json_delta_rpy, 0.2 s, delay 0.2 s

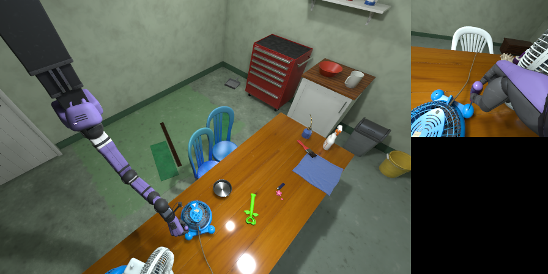R 636 100 999, 13 39 -91, 90 -44 -6, 1, tips 17 31 121, 16 63 122, 7 32 70, -8 28 65, -17 31 56. Base. Camera 967 -40 2238, -48 44 -76, 68 73 0

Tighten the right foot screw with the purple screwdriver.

{"arm": {"position": {"x": 0.7, "y": 0.0, "z": -1.0}, "rotation": {"roll": -0.1, "pitch": -0.1, "yaw": 8.0}, "grip": 0.00}}
